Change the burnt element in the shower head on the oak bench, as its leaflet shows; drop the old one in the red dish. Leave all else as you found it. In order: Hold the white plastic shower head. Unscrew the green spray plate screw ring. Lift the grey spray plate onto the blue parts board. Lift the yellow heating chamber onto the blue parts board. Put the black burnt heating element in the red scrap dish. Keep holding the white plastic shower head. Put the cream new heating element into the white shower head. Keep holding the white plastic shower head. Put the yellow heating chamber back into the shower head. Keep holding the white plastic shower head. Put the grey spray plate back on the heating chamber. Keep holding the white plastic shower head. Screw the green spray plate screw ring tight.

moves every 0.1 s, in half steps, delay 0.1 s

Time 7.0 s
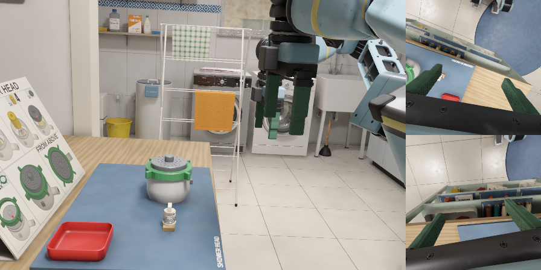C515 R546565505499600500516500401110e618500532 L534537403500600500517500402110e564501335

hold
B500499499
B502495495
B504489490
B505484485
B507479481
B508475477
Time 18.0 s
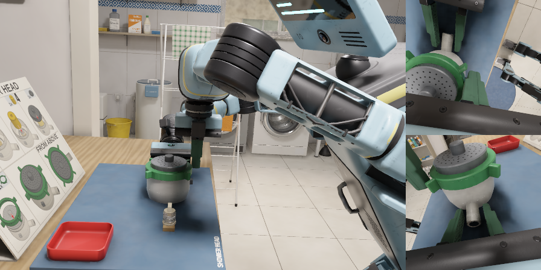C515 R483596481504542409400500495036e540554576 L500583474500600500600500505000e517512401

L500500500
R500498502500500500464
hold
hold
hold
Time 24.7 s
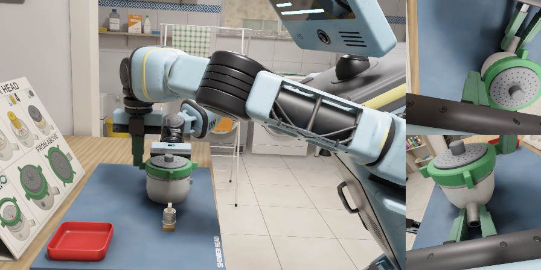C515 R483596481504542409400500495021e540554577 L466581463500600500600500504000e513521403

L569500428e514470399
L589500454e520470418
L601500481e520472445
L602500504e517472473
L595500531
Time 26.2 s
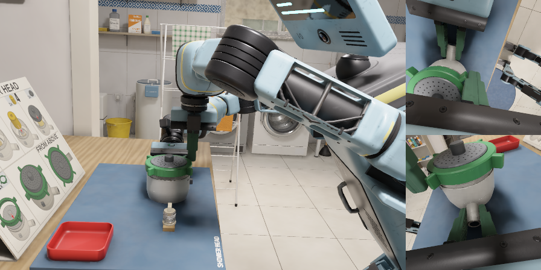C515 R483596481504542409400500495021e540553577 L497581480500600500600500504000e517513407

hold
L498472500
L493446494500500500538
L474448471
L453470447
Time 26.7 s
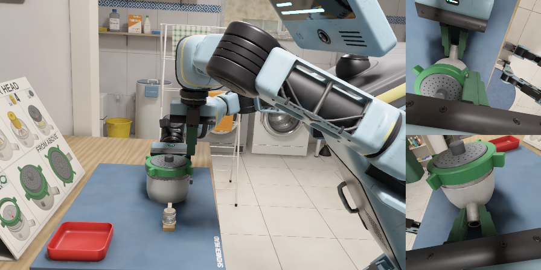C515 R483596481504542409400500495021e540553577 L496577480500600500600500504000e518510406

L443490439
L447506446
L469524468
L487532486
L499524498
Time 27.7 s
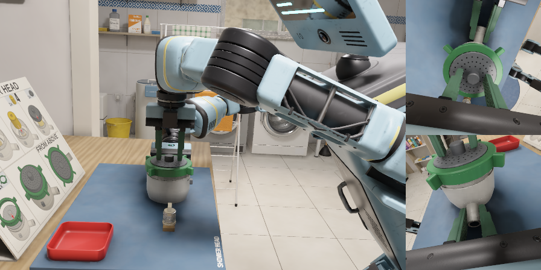C515 R483596481504542409400500495021e540553577 L484576466500600500600500504034e516513396

hold
hold
hold
L500476500e508484502
L497452497e512474501
L481444485
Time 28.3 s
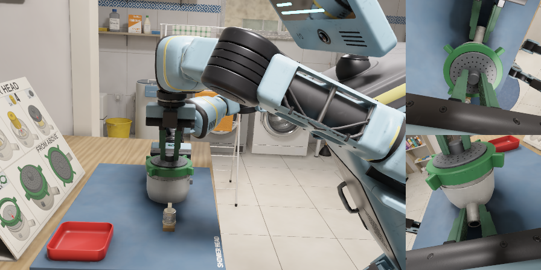C515 R483596481504542409400500495021e540554577 L484576466500600500600500504020e516512396

L462456470500498500500
L441476455
L429492446
L422500440
L422506440
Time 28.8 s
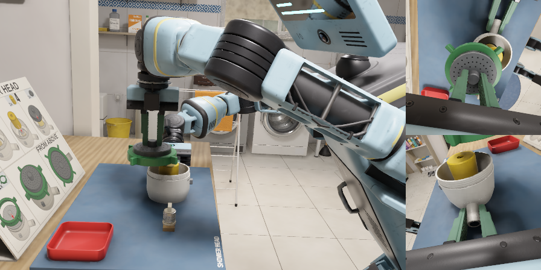C515 R483596481504542409400500496021e540554577 L473566457500600500600500505020e516511394

L432528448
L444552458
L465576475
L484590488
L499586498e492532490
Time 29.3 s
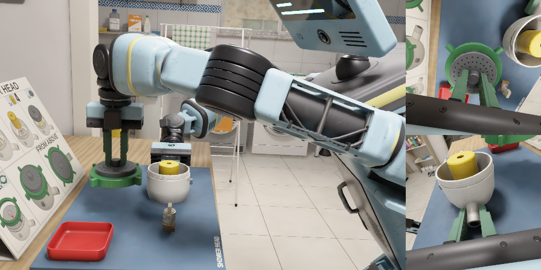C515 R483596481504542409400500495021e540554577 L457576444500600500600500505020e513520392

L500570500502500500500
L500548502
L500532500
L500514500
hold
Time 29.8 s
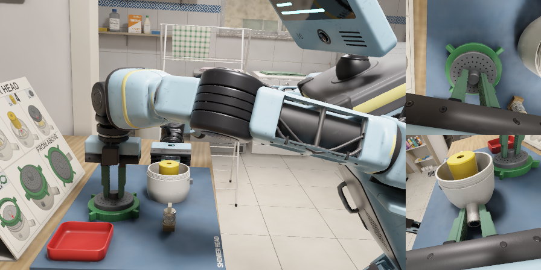C515 R483596481504542409400500495021e540554577 L456593444500600500600500505020e511528391

hold
L500500500500500500512
hold
hold
hold
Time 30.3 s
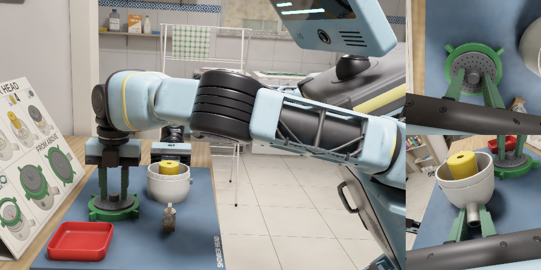C515 R483596481504542409400500495021e540554577 L456593444500600500600500505032e511528390

hold
L502496500
L500490500500500500527
L500470500
L501450502
L510430509
L523422516
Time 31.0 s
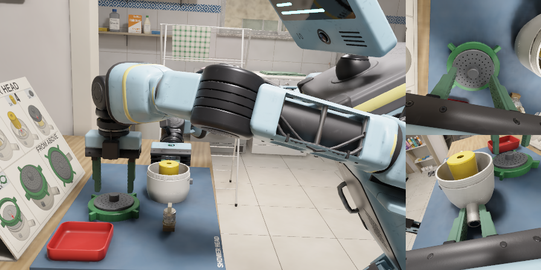C515 R483596481504542409400500495021e540554577 L456587444500600501600500505059e512525390

L544440531
L564468549
L575490555498500500500e512468511
L575496557
L573502555
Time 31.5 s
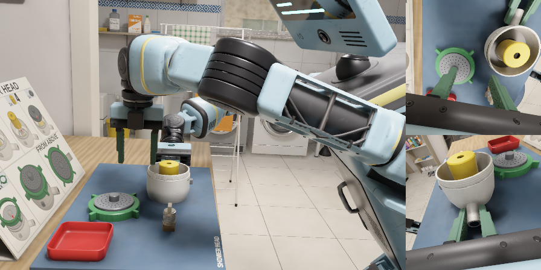C515 R483596481504542409400500495021e540554577 L469575454500600500600500505059e515516392

L566506551
L547518536
L528530521
L512538509
L501534502
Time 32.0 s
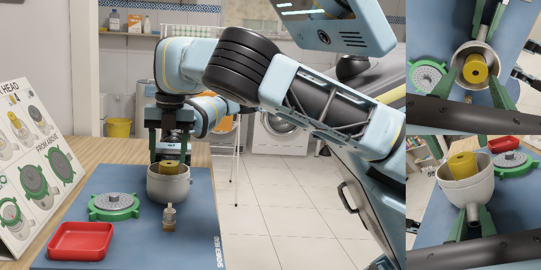C515 R483596481504542409400500496021e540554577 L484578465500600500600500505059e515514396

L498522500
hold
hold
L500500500500500500460
L500500500500500500460
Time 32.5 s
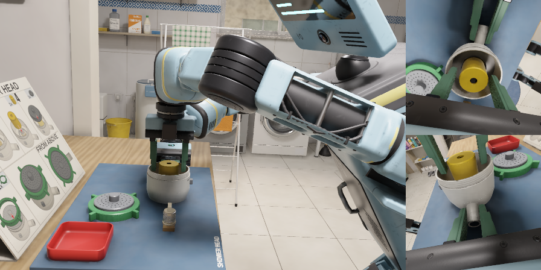C515 R483596481504542409400500495021e540554577 L484583466500600500600500505059e515516396

L500500500500500500460
L500500500500500500490
L500500500500500500490
L500500500500500500490
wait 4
L500474500
L500448498
L500430498
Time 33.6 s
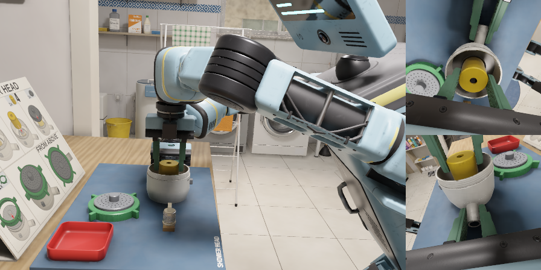C515 R483596481504542409400500495021e540554577 L484581466500600500600500505047e515515396

L505428495
L522438479
L540458456e519462449
L554480439
L562498431
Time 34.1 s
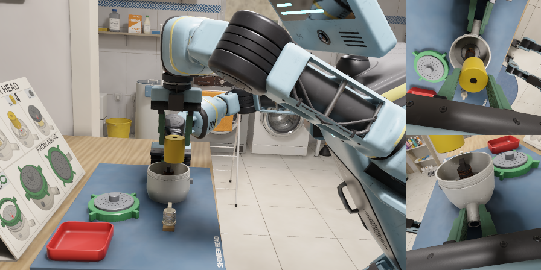C515 R483596481504542409400500495021e540554577 L488565461500600500600500505047e519506390

L560524432
L551546442
L532570462
L514586483e489530487
L503586497e485530503
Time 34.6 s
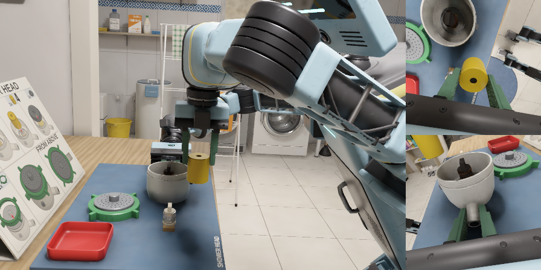C515 R483596481504542409400500496021e540554577 L502573446500600500600500505047e522507372

L500572500
L500550500
L500532500
L500516500
hold
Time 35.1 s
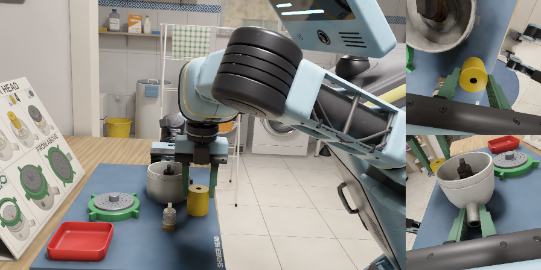C515 R483596481504542409400500495021e540554577 L503590445500600500600500505047e518513373

hold
L500502500500502500512
hold
L500500500500500500500
hold
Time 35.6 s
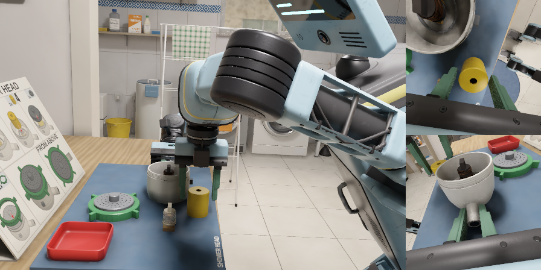C515 R483596481504542409400500495021e540554577 L503591445500600500600500504059e518514373

L500498500
L500496500
L500478500
L500452500
L488436514
L466438537
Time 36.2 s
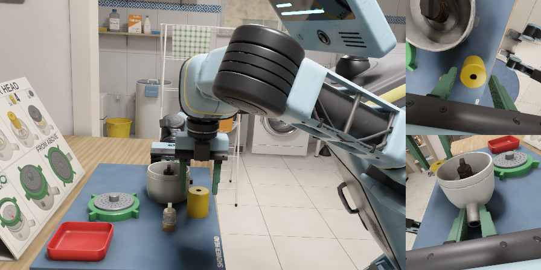C515 R483596481504542409400500495021e540554577 L503585445500600500600500505059e519512372

L446456559e492486566
L434480575
L434500575500500500465
L446514561
L463526540
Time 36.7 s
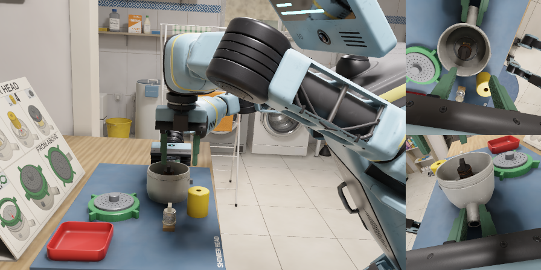C515 R483596481504542409400500495021e540554577 L489576460501600500600499505059e517511389

L481536518
L495532505
L500518500
hold
hold
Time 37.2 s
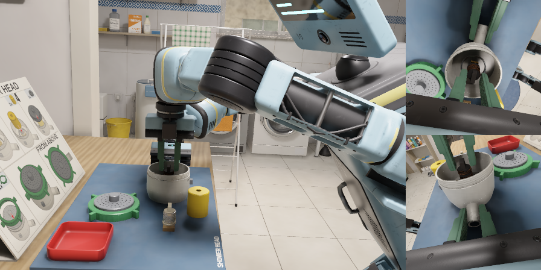C515 R483596481504542409400500495021e540554577 L484583465500600500600500505024e515516396

hold
L500500500500500500476
hold
hold
hold
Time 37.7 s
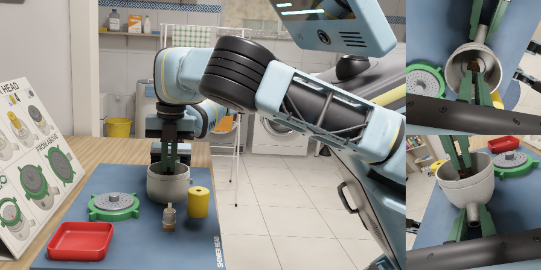C515 R483596481504542409400500495021e540554577 L484583465500600500600500505007e514516396

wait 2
L500490500
L500478500
L499450498500500502500
L494432490
L478442462497500505500
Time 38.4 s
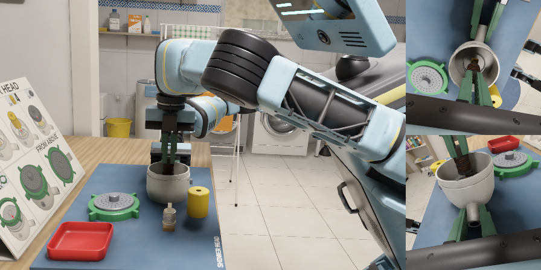C515 R483596481504542410400500496021e540554577 L484576465499600500600501505007e515514396

L460464428494500509500e510476457
L446486409491500510500e509486447
L445500404491500510500e507494446
L443504404491500512500
L443502404490500514500
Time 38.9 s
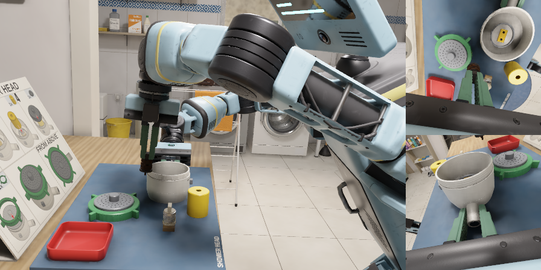C515 R483596481504542410400500495021e540554577 L472570444491599494600509504007e518509385

L443504404491500512500
L445504404491500512500
L443506404491500512500
L445512406493500513500
L451532416493500511500e507514463
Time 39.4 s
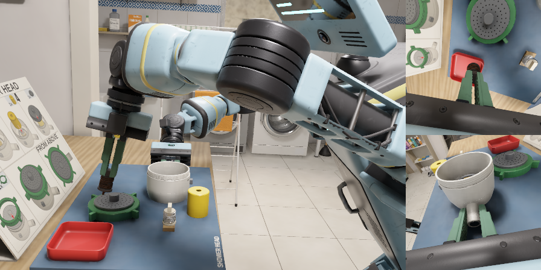C515 R483596481504542410400500495021e540554577 L457571418480597486598521503007e520511371

L459552430494500509500
L477566459494500507500
L491570485
L500554500
L501534502
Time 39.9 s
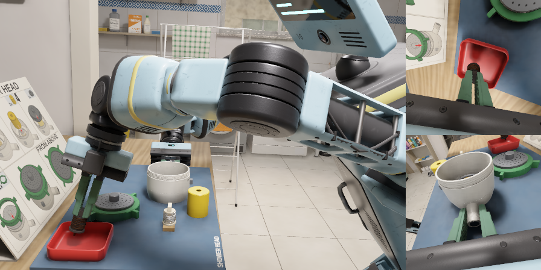C515 R483596481504542409400500495021e540554577 L450586406475595482597526502007e520517364

L500516500
L500506500
hold
hold
L500500500502500500521
hold
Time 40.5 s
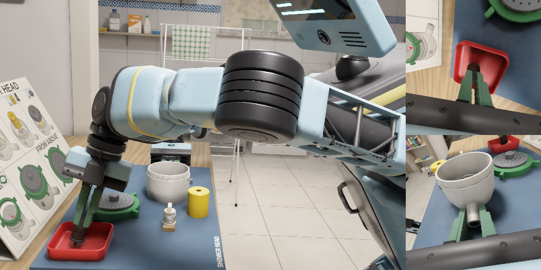C515 R483596481504542409400500495021e540554577 L450589406475595482596526502007e519520364

L500500500
hold
hold
hold
L500498500
L500496500
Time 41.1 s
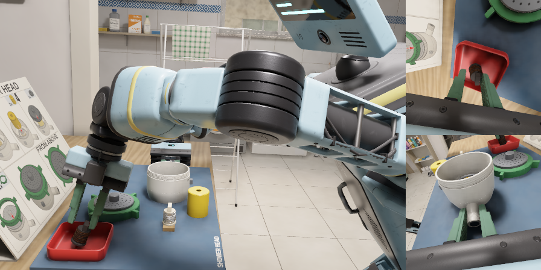C515 R483596481504542409400500495021e540554577 L450589406474595482596526502028e519520364

L507482504
L519458513500500498500
L545454527504500493500
L574472543508498485500e514474493
L594492552513498481500e511484490
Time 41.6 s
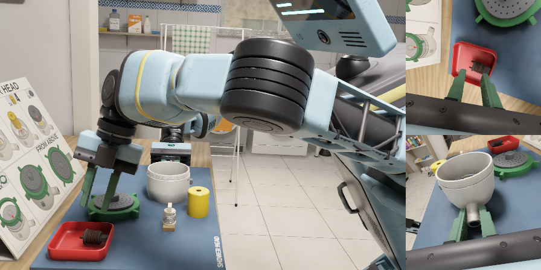C515 R483596481504542410400500495021e540554577 L457582410478596484597523503028e521516363

L602498556515498479500e511486488
L604502556513500479500e506494491
L603500558513500479500e503498495
L587510548513498481500e501502496
L558520533509498488500e499506498
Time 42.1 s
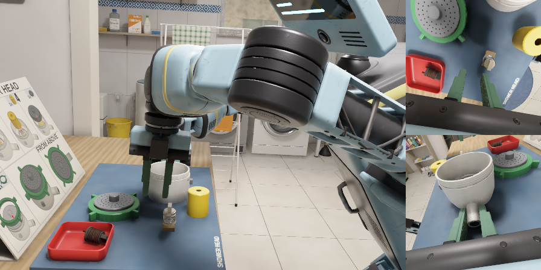C515 R483596481504542409400500496021e540554577 L484581426495600497600505505028e523513361

L531522518506500493500
L513512507
hold
hold
L497514497
